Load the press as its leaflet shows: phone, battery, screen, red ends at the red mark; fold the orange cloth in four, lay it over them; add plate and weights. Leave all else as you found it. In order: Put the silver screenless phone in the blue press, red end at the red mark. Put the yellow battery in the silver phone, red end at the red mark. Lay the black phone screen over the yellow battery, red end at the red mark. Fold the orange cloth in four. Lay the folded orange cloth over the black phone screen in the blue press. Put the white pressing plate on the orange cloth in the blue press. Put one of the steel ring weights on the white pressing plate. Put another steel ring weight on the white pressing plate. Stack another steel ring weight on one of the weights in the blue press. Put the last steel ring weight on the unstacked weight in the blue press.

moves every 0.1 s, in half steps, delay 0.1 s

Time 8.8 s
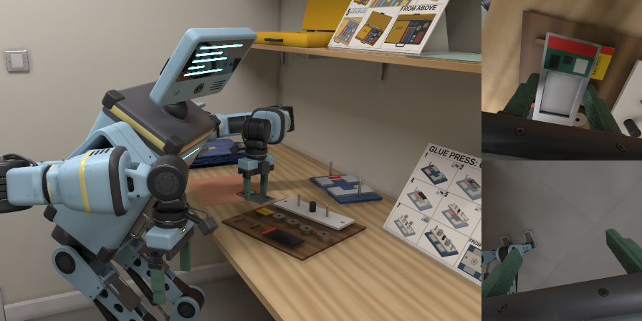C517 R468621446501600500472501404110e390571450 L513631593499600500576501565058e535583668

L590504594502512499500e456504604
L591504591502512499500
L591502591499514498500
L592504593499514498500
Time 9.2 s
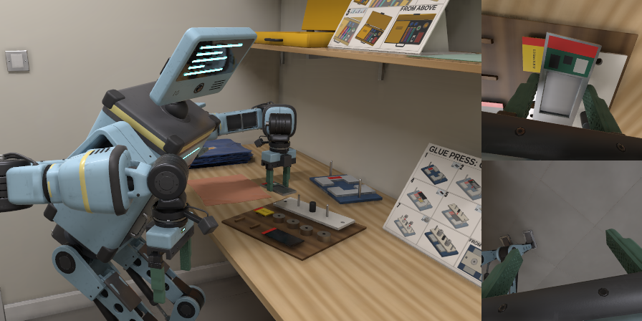C517 R468620446501600500472501404110e390571450 L532631613499600500581501558058e526585690

L592504593499512498500
L591504591502512499500
L591502591502514499500
L591502591501514497500e479496524
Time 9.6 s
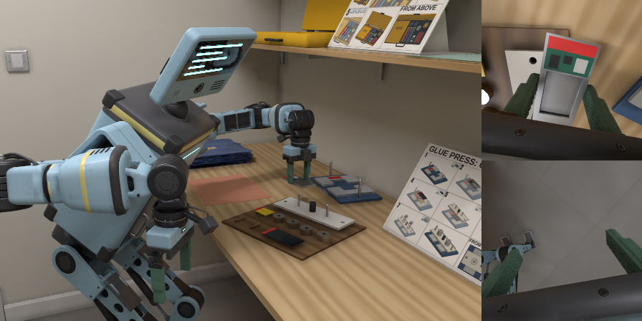C517 R468621446501600500472501404110e390571450 L552632633499600499587501550058e518587702

L591502591499512498500
L591502591499512498500
L593502591501514497500
L590504589501514497500
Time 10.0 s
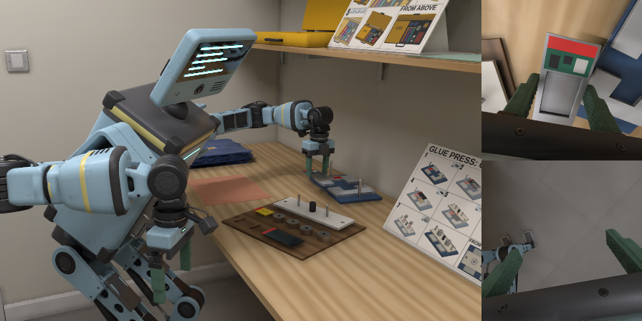C517 R468621446501600500472501404110e390572450 L571632653499600499591501542058e515587705

L586502584502512499500
L580504578502510499500
L562518557501508497500
L540534537501506497500
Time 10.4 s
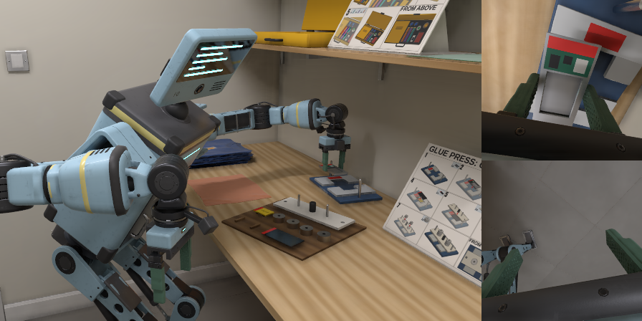C517 R468621446501600500472501404110e390572450 L589633671498600499594502533058e519587701

L520540516
L507534502
L501520497e500500500
hold
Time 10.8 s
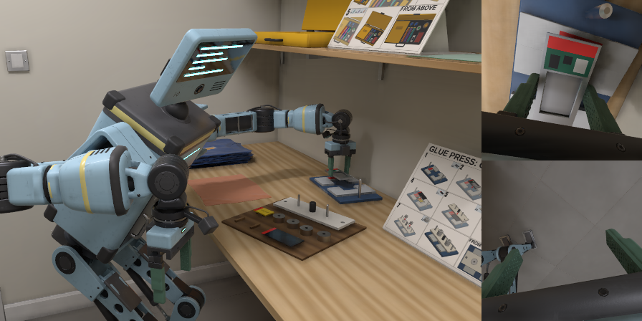C517 R468621446501600500472501404110e390572450 L595641677499600500595501531058e521590698

hold
hold
L511506483499504498500
L520512468499508498500
